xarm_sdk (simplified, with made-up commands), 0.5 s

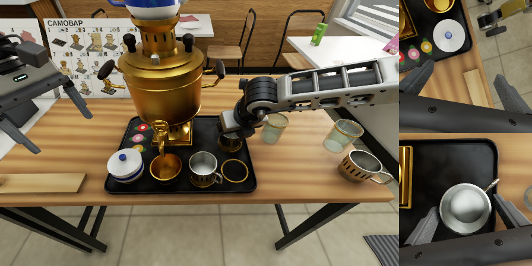R 493 -100 56, 41 11 -91, 26 -97 0, 88. L 369 276 196, -13 -22 -97, -87 49 0, 100. Base. Head 0 46. Camera 121 0 440, 69 0 -72, 0 -100 0
right.set_servo_cartesian([492.9, -99.6, 56.4, 180.0, -25.1, 14.9])
right.set_gripper_position(681)
left.set_servo_cartesian([369.1, 276.1, 195.6, 179.8, -14.7, -119.3])
left.set_gripper_position(773)
base.move(0.0, 0.0, 0.0)
head.move(-0.1, 46.0)

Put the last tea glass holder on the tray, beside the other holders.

right.set_servo_cartesian([465.6, -135.0, 117.2, 180.1, -20.4, 24.6])
left.set_servo_cartesian([369.2, 275.9, 195.7, 179.8, -14.7, -119.3])
base.move(0.2, 0.0, 0.0)
